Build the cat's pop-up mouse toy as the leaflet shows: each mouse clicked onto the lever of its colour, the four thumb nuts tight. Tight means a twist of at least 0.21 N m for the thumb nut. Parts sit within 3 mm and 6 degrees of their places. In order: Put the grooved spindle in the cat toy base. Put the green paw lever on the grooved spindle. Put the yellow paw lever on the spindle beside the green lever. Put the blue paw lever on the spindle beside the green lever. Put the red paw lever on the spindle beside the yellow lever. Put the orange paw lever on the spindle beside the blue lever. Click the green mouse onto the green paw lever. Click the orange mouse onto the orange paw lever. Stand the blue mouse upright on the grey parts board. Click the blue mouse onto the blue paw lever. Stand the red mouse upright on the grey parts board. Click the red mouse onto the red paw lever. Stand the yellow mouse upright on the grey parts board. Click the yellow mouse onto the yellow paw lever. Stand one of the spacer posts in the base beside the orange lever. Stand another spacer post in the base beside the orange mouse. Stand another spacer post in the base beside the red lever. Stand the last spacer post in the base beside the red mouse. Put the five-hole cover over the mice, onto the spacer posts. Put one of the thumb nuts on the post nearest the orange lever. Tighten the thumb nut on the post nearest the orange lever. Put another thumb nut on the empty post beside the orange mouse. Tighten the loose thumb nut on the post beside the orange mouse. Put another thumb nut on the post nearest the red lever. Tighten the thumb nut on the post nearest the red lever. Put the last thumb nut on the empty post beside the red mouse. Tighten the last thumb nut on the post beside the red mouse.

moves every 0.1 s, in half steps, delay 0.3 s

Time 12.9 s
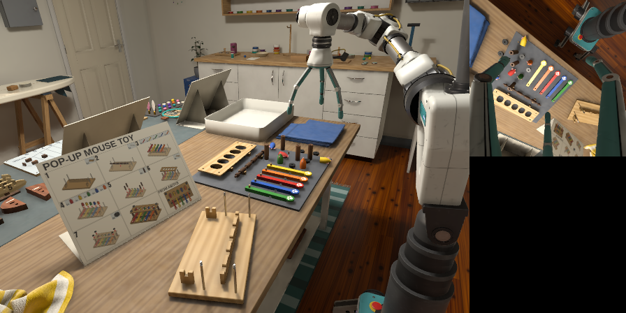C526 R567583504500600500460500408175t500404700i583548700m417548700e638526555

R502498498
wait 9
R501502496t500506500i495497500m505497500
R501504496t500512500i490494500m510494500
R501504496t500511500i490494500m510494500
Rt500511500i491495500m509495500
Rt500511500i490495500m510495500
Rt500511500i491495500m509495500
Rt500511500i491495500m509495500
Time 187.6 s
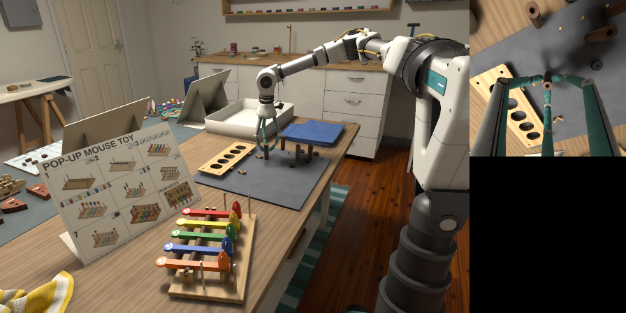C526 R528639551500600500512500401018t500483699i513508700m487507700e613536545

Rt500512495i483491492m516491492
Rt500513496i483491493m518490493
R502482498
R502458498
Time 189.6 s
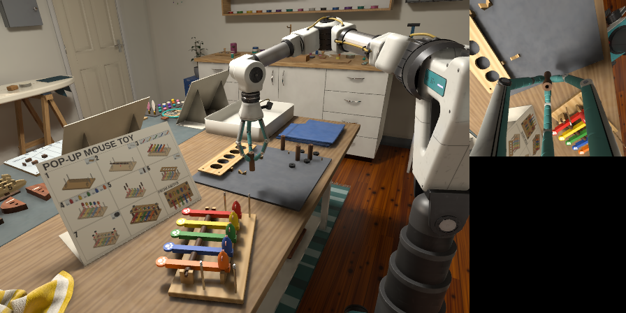C526 R509619487500600501512501401014t500486698i511506699m488507699e579524536

R458474347
R458476349
R456474349
R456474347
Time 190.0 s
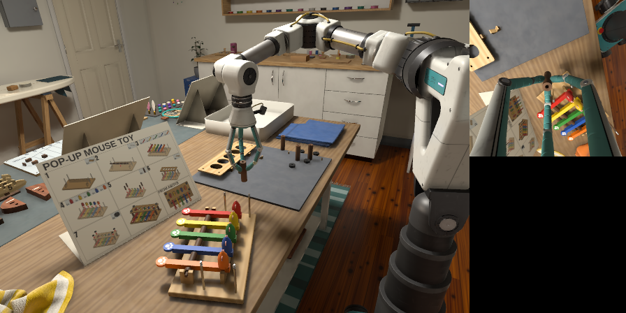C526 R501615463500600501511501401014t500486698i511506699m488507699e561520524

R458474347
R456474347
R458474347e434490373
R458472347500500502500e442490369
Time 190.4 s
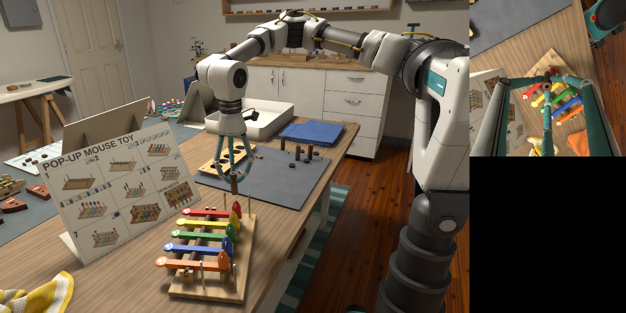C526 R494611438500600501512501401014t500486698i511506699m488507699e545518506

R458472347e448498363
R456474347
R456486349
R458502353
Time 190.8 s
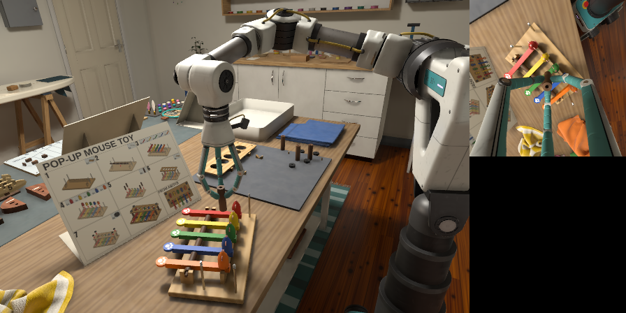C526 R486608413500600501512501401014t500486698i511506699m488507699e533516485

R466526376
R479548416
R489550456
R498534484
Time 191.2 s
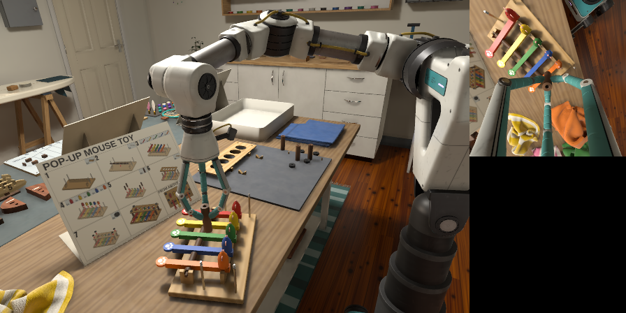C526 R478605388500600502511502401014t500486698i511506699m488507699e526518461

Rt500511497i483493494m519490492
hold
R502500500500500502500
hold
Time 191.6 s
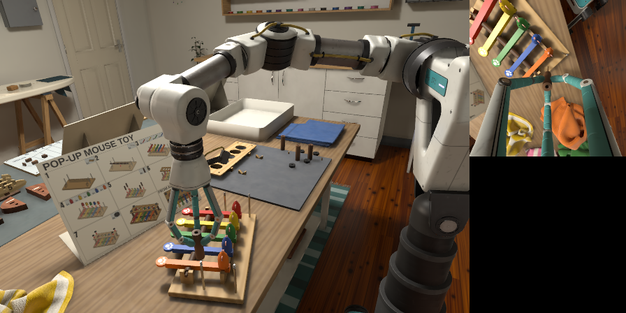C526 R475612377500600502511502401014t500486698i511507699m488507699e524524450

hold
R502502500498500502500
R504508502
R504512502498500504500
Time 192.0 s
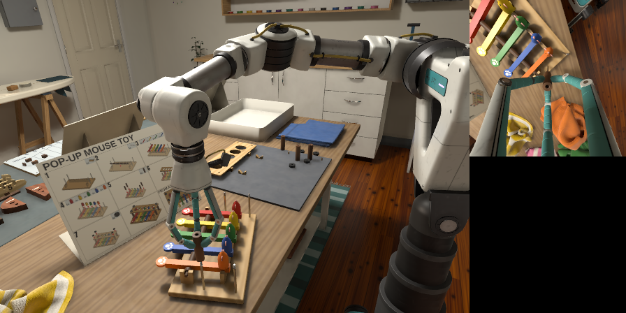C526 R475613377499600501511501401014t500486699i511507699m488507699e524524450

R504512500
R504512500
R502512498
R502512498
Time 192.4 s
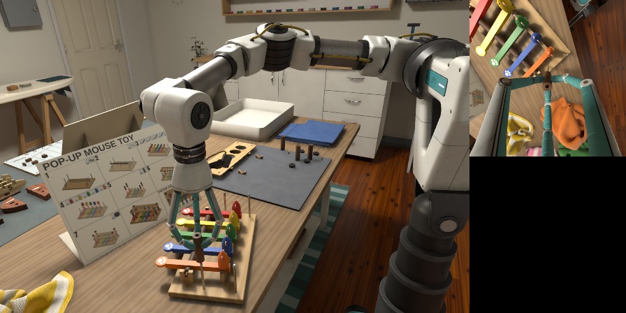C526 R476614378498600500511501401014t500486699i511507699m488507699e524524452

R502512498i482494493
R502510498
hold
hold
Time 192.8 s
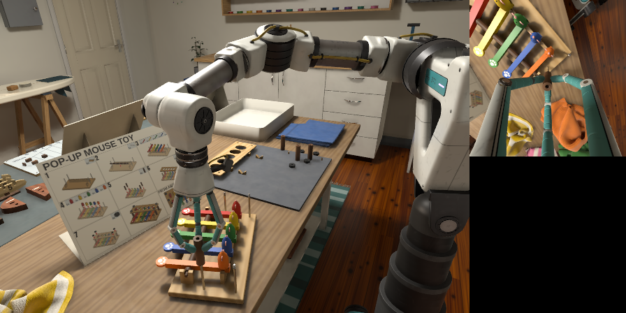C526 R476617378497600500511501401014t500486699i511507699m488507699e524525452

hold
hold
R502518498
R502538498
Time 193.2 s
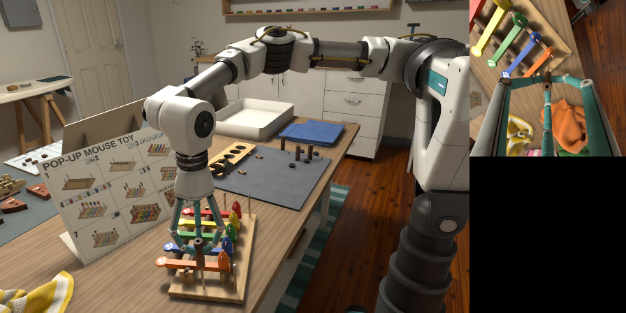C526 R476618378497600500511501401014t500487699i510507699m488507699e524526452

R502558498
R502566498
R502562498
R502554500
R500540498
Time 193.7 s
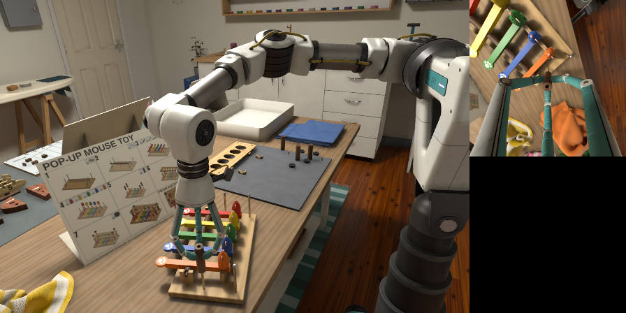C526 R476623378497600500511501401014t500487699i510507699m488507699e523529451

R502532498
R502526498
R502522498
R502516498
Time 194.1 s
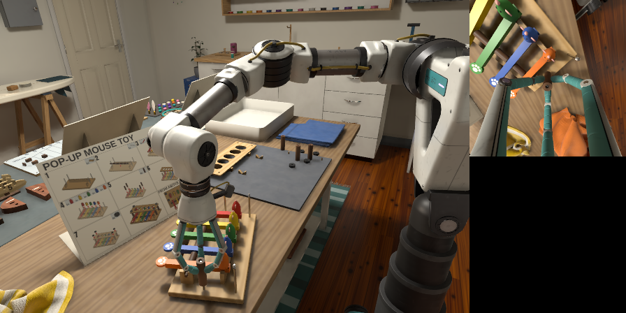C526 R476633378497600500511501401014t500487699i510507699m488507699e523535450

hold
hold
Ri483493494m520491492
hold
